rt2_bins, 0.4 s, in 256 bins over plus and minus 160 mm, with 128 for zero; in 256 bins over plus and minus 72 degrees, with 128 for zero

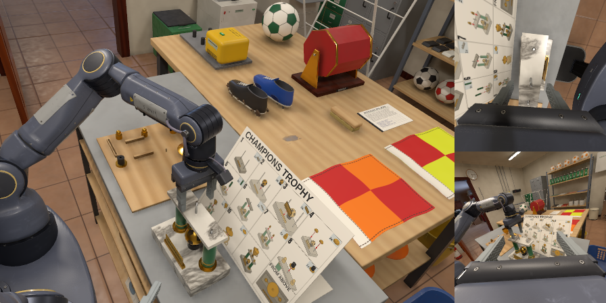R 283 -344 357, 75 66 -7, 65 -75 -12, 110. L 446 -49 214, 0 0 -100, -100 -8 0, 68. Base. Camera 155 -562 876, 44 62 -65, 86 -50 10

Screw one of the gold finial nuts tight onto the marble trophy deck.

0 128 128 128 128 128 128 0 134 183 136 128 128 156 163 128 128 128
